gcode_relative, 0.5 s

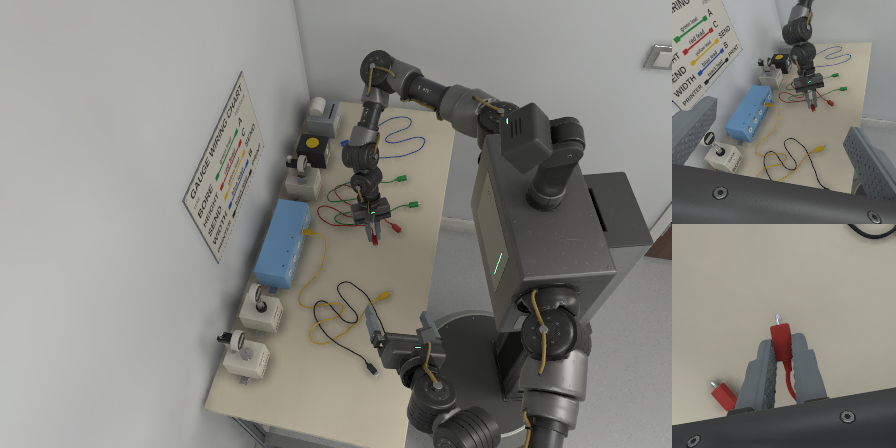R 380 -253 893, -5 36 -93, 98 18 2, 15. L 358 190 1330, 17 -92 -36, -90 0 -43, 110. Base. Camera 415 605 2345, 5 -53 -85, -100 4 -8

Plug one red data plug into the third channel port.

T1 G91 G1 X22.9 Y3.1 Z31.2 A-5.3 B-6.9 C-21.7 S0.0
